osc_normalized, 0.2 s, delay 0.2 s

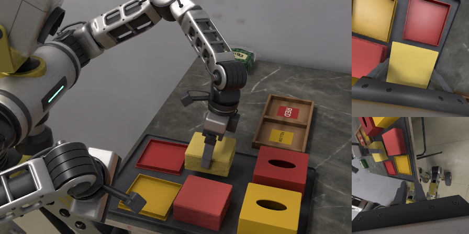R 333 -233 171, 2 62 -79, -3 -78 -62, 20. L 459 82 72, -15 0 -99, 5 100 -1, 96. Base. Camera 594 -834 756, -20 82 -54, 97 24 1

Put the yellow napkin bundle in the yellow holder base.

[0.000, 0.000, 0.000, 0.000, 0.000, 0.000, 0.64, -0.204, -0.238, 0.042, 0.012, -0.001, -0.036, -0.71, 0.000, 0.000, 0.000]
